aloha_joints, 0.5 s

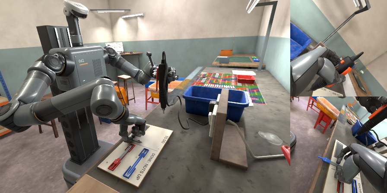R joints 25 57 -14 104 88 -81 -44, 560 -270 11, 4 -3 -100, 30 95 -1, 0, tips 17 33 108, 24 52 109, 6 45 64, -14 42 57. L joints 40 32 -46 107 5 -24 135, 618 -99 221, 14 -99 -2, -99 -14 -1, 40, tips 16 -18 124, 26 -75 124, 6 -75 125, -13 -39 59. Torso joints 500. Base. Camera 816 -664 370, -42 83 -37, 90 43 -5
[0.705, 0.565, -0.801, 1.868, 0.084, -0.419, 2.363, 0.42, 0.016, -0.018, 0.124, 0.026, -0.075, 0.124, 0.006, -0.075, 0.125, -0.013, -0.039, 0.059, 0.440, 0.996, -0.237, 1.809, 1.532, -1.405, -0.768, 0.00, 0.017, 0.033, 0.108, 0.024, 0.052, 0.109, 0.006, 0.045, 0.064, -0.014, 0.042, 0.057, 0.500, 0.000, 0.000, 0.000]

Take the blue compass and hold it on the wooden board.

[0.705, 0.564, -0.800, 1.869, 0.083, -0.419, 2.364, 0.26, 0.019, -0.036, 0.121, 0.025, -0.065, 0.123, 0.006, -0.067, 0.123, -0.013, -0.039, 0.058, 0.439, 0.995, -0.237, 1.808, 1.532, -1.404, -0.769, 0.00, 0.018, 0.041, 0.105, 0.023, 0.045, 0.105, 0.006, 0.045, 0.064, -0.013, 0.042, 0.057, 0.500, 0.000, 0.000, 0.000]
